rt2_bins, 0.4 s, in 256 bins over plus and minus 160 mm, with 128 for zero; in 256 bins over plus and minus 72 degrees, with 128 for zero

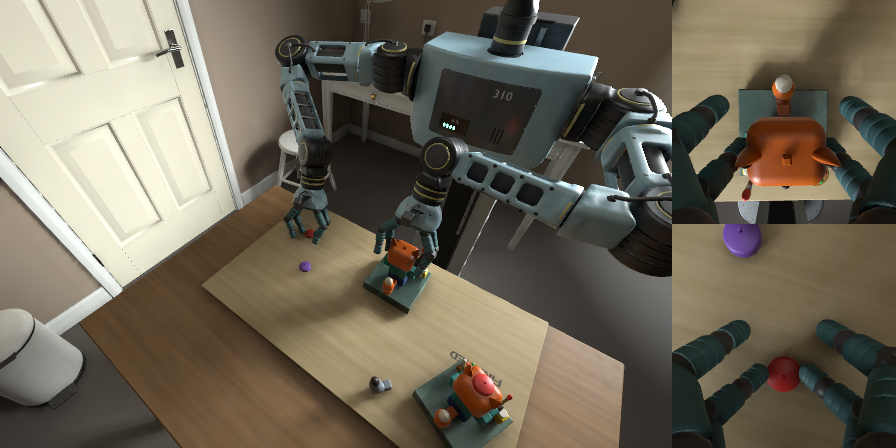R 395 -272 39, 37 12 -92, 29 -96 0, 45, tips 19 -31 131, 19 30 131, -19 19 129, -19 -20 129. L 401 -3 145, 39 -3 -92, -2 -100 2, 77, tips 19 46 131, 19 -47 131, -19 -33 132, -19 36 133. Base. Camera 814 119 650, -58 -41 -71, -58 81 1

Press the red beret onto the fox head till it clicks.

0 128 143 170 128 128 137 151 128 128 128 128 128 128 128 128 128 128 128 128 127 128 127 128 128 128 68 128 131 128 128 125 128 128 114 130 128 143 130 128 128 128
